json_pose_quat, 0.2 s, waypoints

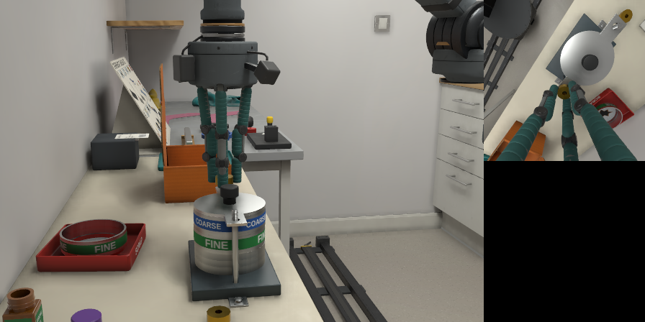R 598 -12 123, 1 0 -100, 18 98 0, 25. Camera 663 745 325, -12 -97 -23, -99 12 -1
{"arm": {"position": [0.598, -0.012, 0.123], "rotation": [0.004, 0.088, 0.996, -0.001], "gripper": 0.025}}

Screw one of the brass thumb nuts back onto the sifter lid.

{"arm": {"position": [0.599, -0.012, 0.122], "rotation": [0.003, 0.527, 0.850, 0.003], "gripper": 0.016}}
